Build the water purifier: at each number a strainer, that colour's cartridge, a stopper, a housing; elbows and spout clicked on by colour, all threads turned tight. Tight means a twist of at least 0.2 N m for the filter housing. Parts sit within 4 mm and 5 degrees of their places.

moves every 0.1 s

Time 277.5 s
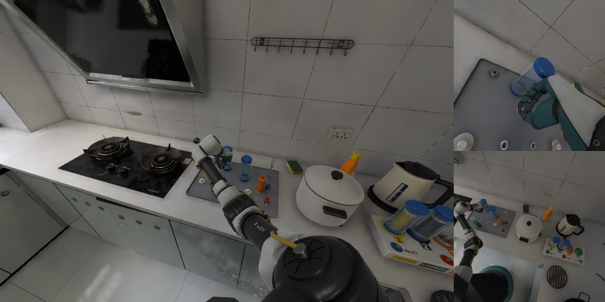C536 R497638414499600500554500584013t514533624i524563626m507559624r490541557l478541552e515610320 E455534

R505437500500498500500
R515443503500492499500
R526449508500484499500r500502499
R538458512500477500500
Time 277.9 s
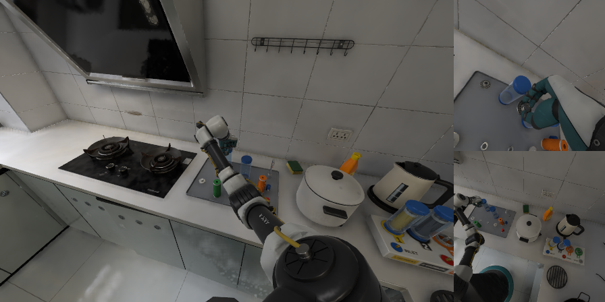C536 R504618417500600500542500591013t514533624i524563626m507559624r490543556l478542551e520605326 E455534

R546464514500473500500
R550467515500471500500
R549467515500470500500
R549466515500470500500
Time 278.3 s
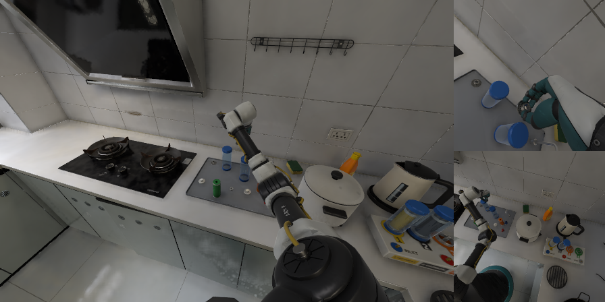C536 R522606423501600500505500600013t514533624i524563626m507559624r490543556l478542551e542596331 E455534

R548468515500471501500
R541472512500476501500
R530479509501482501500
R516488504501490500500
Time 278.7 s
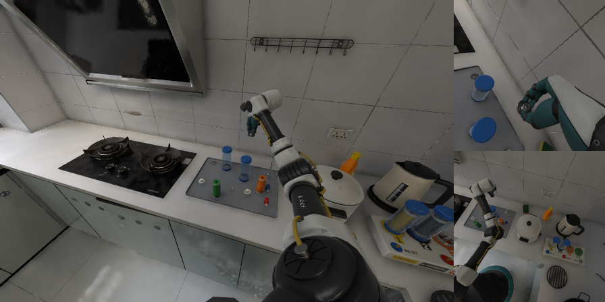C536 R536597428500600500476500597013t514533624i524563626m507559624r490543556l478542551e556584333 E455534

R506494501
hold
hold
hold
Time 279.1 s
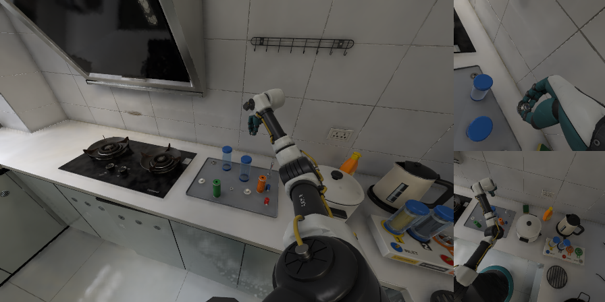C536 R537597428500600500474500597013t514533624i524563626m507559624r490543556l478542551e557582333 E455534

B499499498
B498498490
B496495479
B493492467
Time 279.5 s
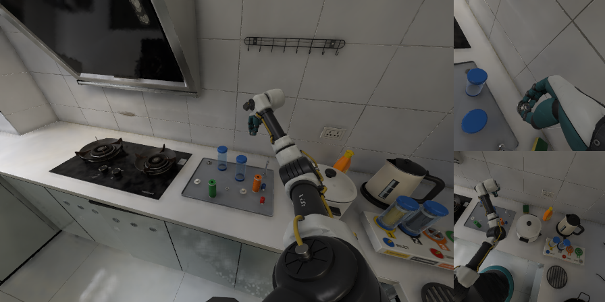C536 R538597428500600500474500597013t514533624i524563626m507559624r490543556l478542551e556582334 E455534

B490490457
B488488447
B486486439
B484484432
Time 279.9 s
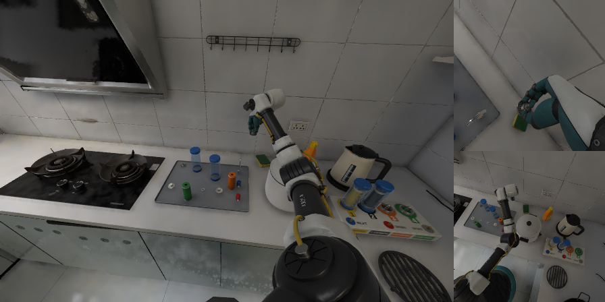C536 R538597428500600500474500597013t514533624i524563626m507559624r490543556l478542551e554582334 E455534

B483483426
B482483422
B481482420
B481482418
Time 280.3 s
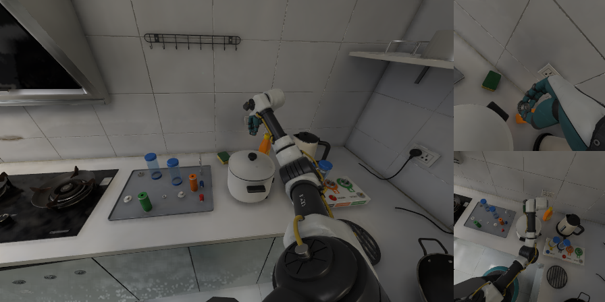C536 R537597428500600500474500597013t514533624i524563626m507559624r490543556l478542551e553582334 E455534

B481482419
B482483421
B483483425
B484485431
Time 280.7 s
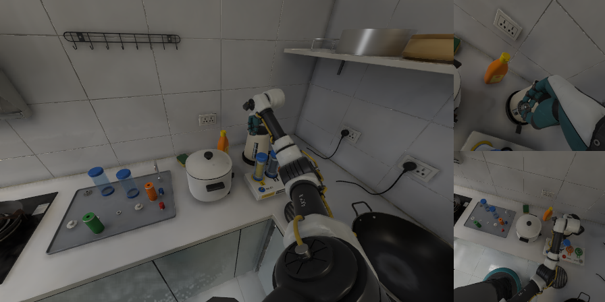C536 R537597428500600500474500597013t514533624i524563626m507559624r490543556l478542551e553582334 E455534

B486486438
B488488447
B490490456
B492492466
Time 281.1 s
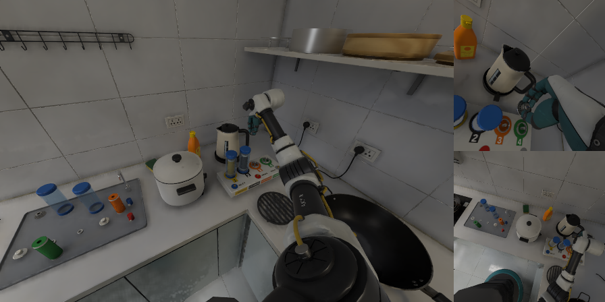C536 R537597428500600500474500597013t514533624i524563626m507559624r490543556l478542551e554582334 E455534

B495495477
B498497489
hold
hold
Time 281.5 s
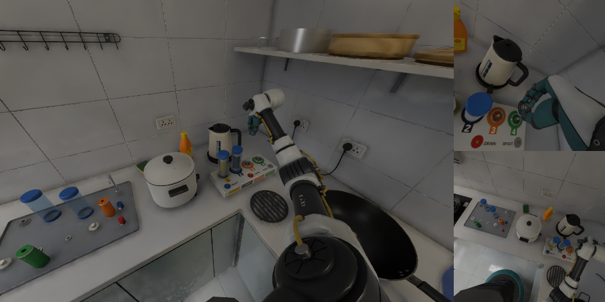C536 R537596428500600500474500597013t514533624i524563626m507559624r490543556l478542551e557582333 E455534

hold
hold
hold
R500510498
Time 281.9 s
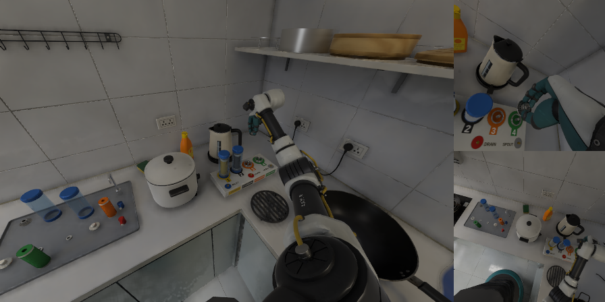C536 R537597428500600500474500597013t514533624i524563626m507559624r490543556l478542551e557582333 E455534

R499523498
R498539499
R499546500
R498552500500499500500
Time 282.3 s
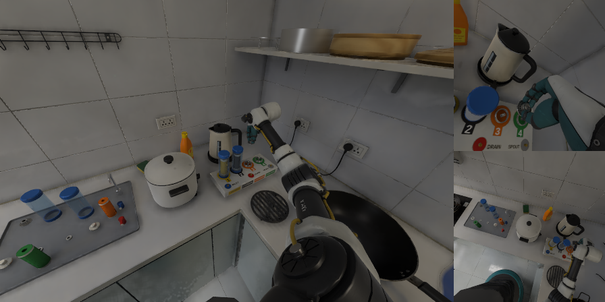C536 R537612429500600500474500597013t514533624i524563626m507559624r490543556l478542551e560587330 E455534

R498553500
R497553500
R498551499
R498542499
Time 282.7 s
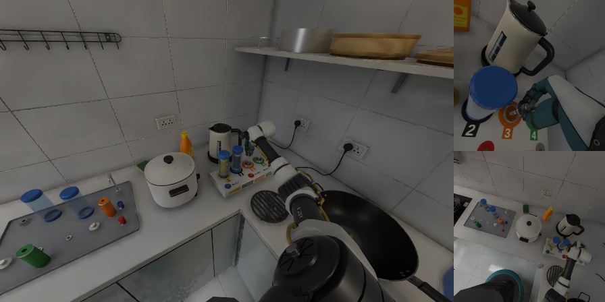C536 R536633429500600500474500596013t514533624i524563626m507559624r490543556l478542551e558594327 E455534

R499531499
R499516499
hold
hold
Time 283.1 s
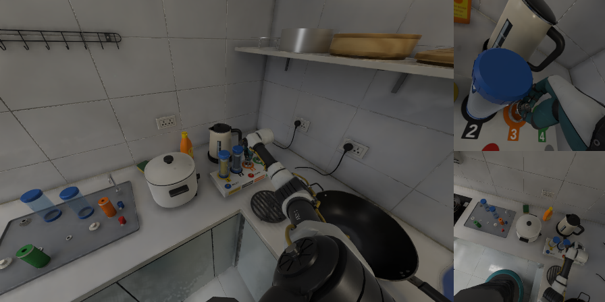C536 R536640430500600500474500596013t514533624i524563626m507559624r490543556l478542551e555597327 E455534

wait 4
R500497499
hold
R500497498
hold
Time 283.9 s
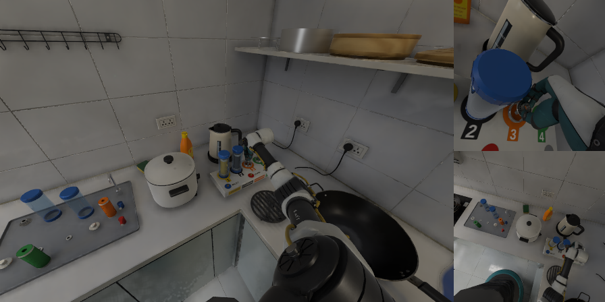C536 R536640430500600500474500596013t514533624i524563626m507559624r490543556l478542551e555597327 E455534

hold
R502501497
R503506496
R503509497
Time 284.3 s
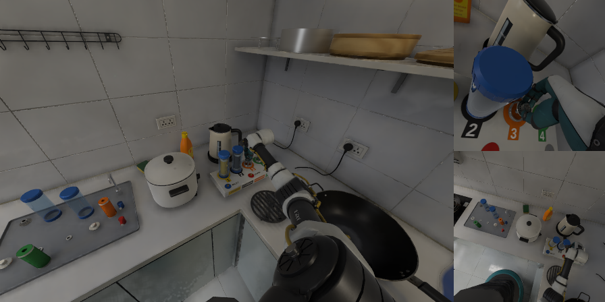C536 R536641429500600500474500596013t514533624i524563626m507559624r490543556l478542551e556598326 E455534

R502510497
R500512498
R500513498
R500508498
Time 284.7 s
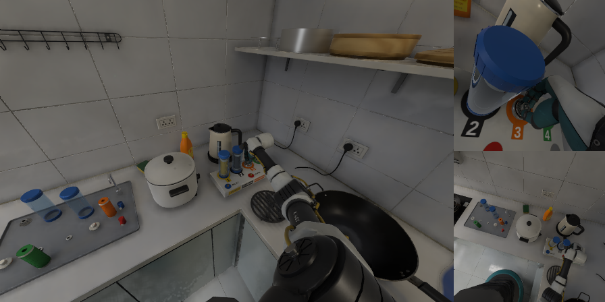C536 R537646429500600500474500596010t515535624i523561626m507558624r490543556l478542551e555599326 E455534

Ri499491497m499493497
hold
hold
Rt501512496i499493498m500495498
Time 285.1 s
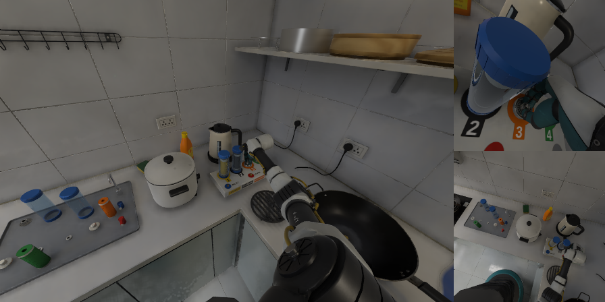C536 R537647429500600500474500596010t514535624i524561626m506558624r490543556l478542551e554599326 E455534

R500497499t501504499i499498499m500498499
R500496499t500499500i500501500m500501500
R500493498t500497500i500503500m500504500
R500483497t500495500i500505500m500505500
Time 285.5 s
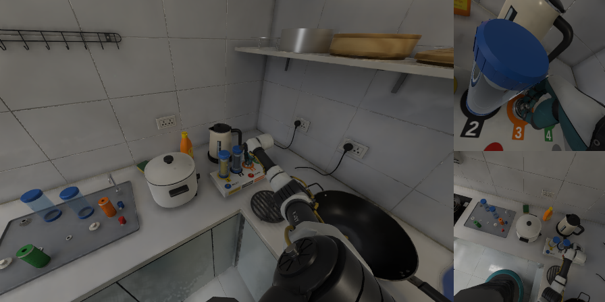C536 R537646429500600500474500596013t515533624i524563626m506560624r490543556l478542551e555599326 E455534

R500471498t500484500i500515499m500517500r500498504l501498502
R500455498t500486500i500512500m500515501r500499503l501497503
R500446498m500511501r500498507l501498506
R500440498r500499504l500499505
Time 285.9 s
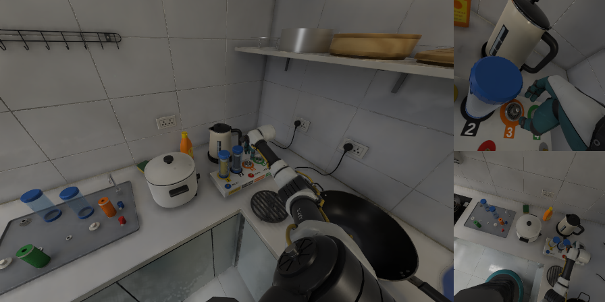C536 R537632429500600500474500596042t514519624i524576625m506575625r490542560l479539554e559595327 E455534

R500440498
R500439498r500500502l500500502
R500440498r500500502l500500502
R500446498
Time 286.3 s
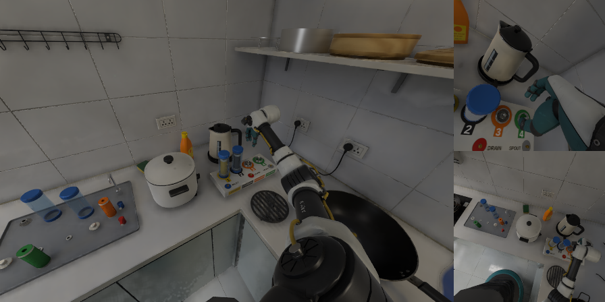C536 R537610429500600500474500596043t514518624i524576626m506576625r490541564l478539558e559587331 E455534

R500456498r500500502
R500473498
Rr500499501
Rr500499501
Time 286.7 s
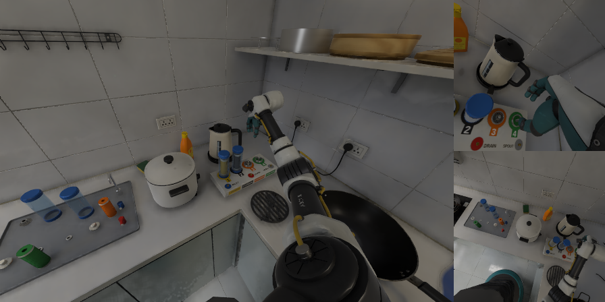C536 R537599429500600500474500596043t514518624i524576626m506576625r490541565l478539559e556583334 E455534

hold
hold
B500502503
B501507513
R499497497 B502515528
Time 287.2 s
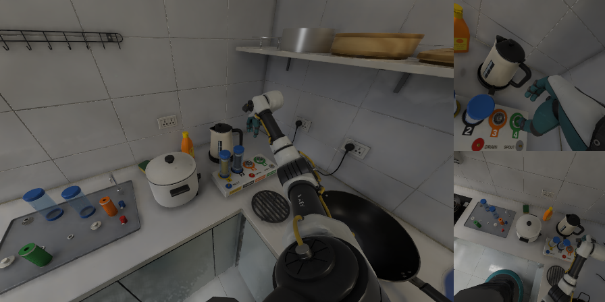C536 R536599429500600500474500596043t514518624i524576626m506576625r490540566l478539559e555583333 E455534

B502523543
B503529554
B503535564
B503539571
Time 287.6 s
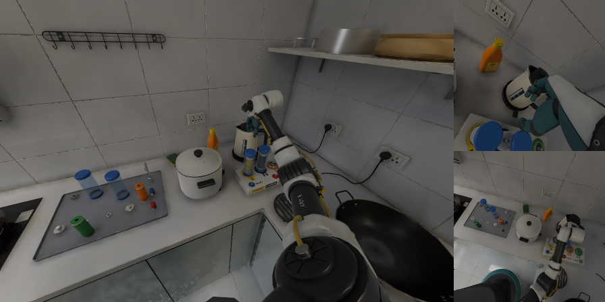C536 R536598429500600500473500596043t514518624i524576626m506576625r490540566l478539559e555583333 E455534

B502541576
B503541577
B503540575
B503537569
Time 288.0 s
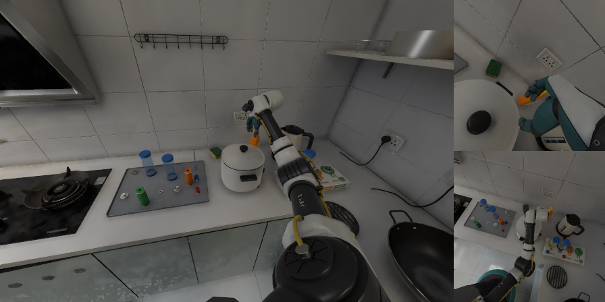C536 R537598429500600500474500596043t514518624i524576626m506576625r490540566l478539559e556583333 E455534

B502532560
B502525548
B501518535
B501511521
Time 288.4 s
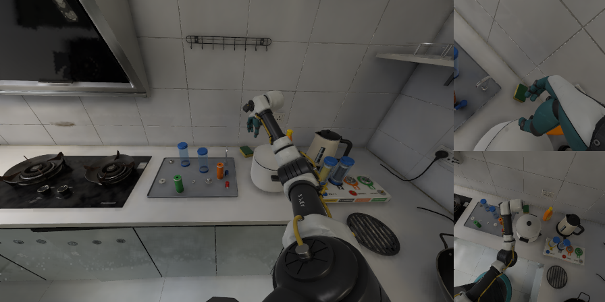C535 R538598429501600500474500596043t514518624i524576626m506576625r490540566l478539559e557583334 E455534

hold
hold
hold
hold
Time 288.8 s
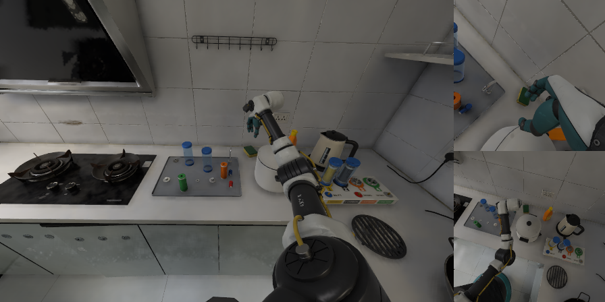C536 R537599429500600500474500596043t514518624i524576626m506576625r490540566l478539559e555583333 E455534

hold
R487502492500494500500
R475508487500487500500
R461515482500479500500
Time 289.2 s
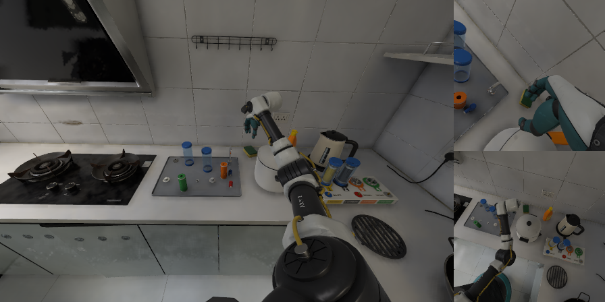C536 R533600428500600500467500594043t514518624i524576626m506576625r490540566l478539559e556584333 E455534

R453518479500474500500
R448520476500472500500
R446520476500471500500
R451524478500472500500
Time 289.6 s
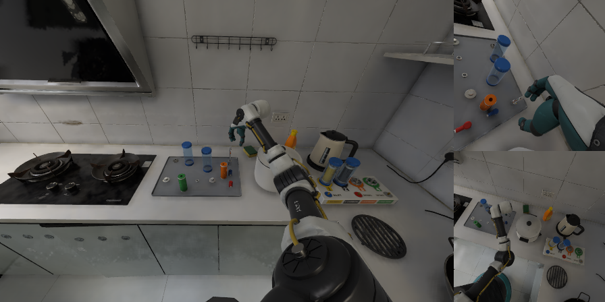C536 R514608420501600500436500577043t514518624i524576626m506576625r490540566l478539559e553590331 E455534

R457530481499474501500
R470541486499483501500
R482549491500492501500
R493547495
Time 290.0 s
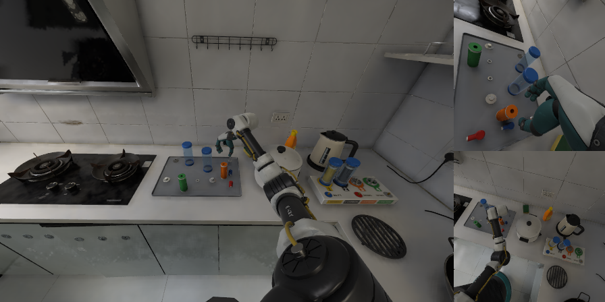C536 R501623414500600500419500559043t514518624i524576626m506576625r490540566l478539559e547597329 E455534

R498536497
R500519498
R500506498500500500500
hold
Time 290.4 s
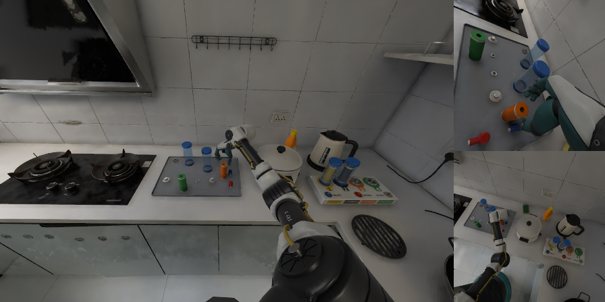C536 R500633414500600500419500558043t514518624i524576626m506576625r490540566l478539559e546601327 E455534

hold
hold
R500505499
R501513498
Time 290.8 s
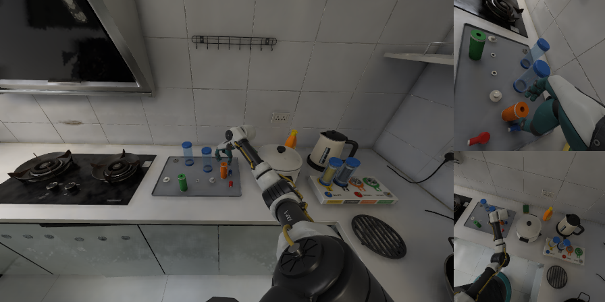C536 R500635414500600500419500558043t514518624i524576626m506576625r490540566l478539559e546601327 E455534

R501521498
R500520498
R499513498
hold
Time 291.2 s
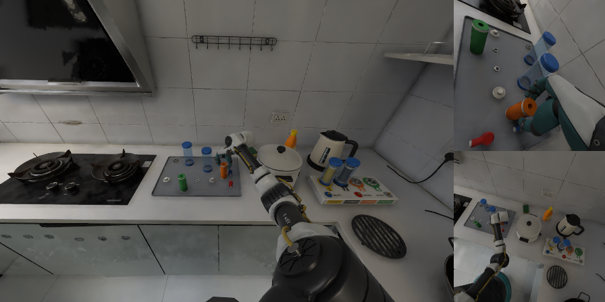C536 R501642414500600500419500558043t514518624i524576626m506576625r490540566l478539559e545603326 E455534

hold
hold
Rt501505501i500494500m500495500
R501498499
Ri500494500m500495500
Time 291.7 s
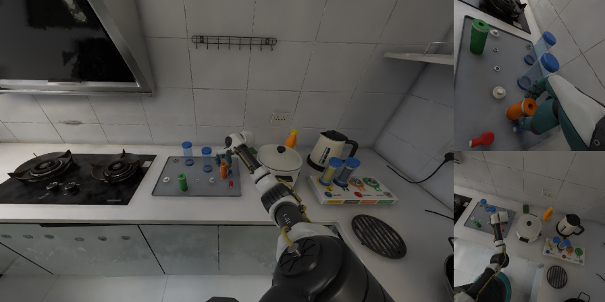C536 R501642414500600500419500558036t515521625i524572626m506572626r490540566l478539559e545603326 E455534

Rt500505500i500494500m500495500
Rt500506500i500494500m500495500
Rt500501500i500499500m500494500
Rt500506499i499496499m500498499
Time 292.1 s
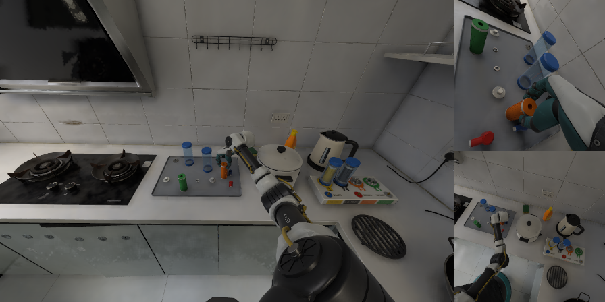C536 R501642414500600500419500558030t515523625i524568626m506568626r490540566l478539559e545603326 E455534

Rt501517495i498492497m500494497r500501498l501500498
Rt502526492i498488496m499491495r500500497
Rl501501497
Ri498487497m500489496r500500497
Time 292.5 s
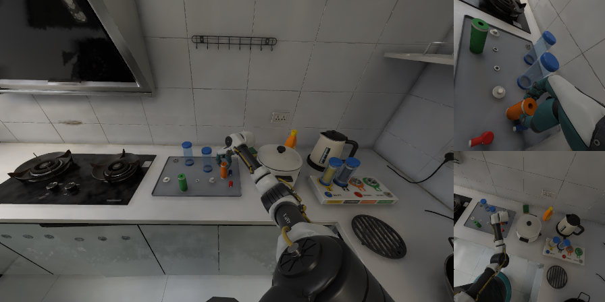C536 R501642414500600500419500558027t515525624i524568625m506568625r490540564l479539557e545603326 E455534

Rr500500497l501500498
R500496498t502524492i498486496m500488496r500500497l500500498
R500488498r500500497l500500498
R500479498t502525492l500500498
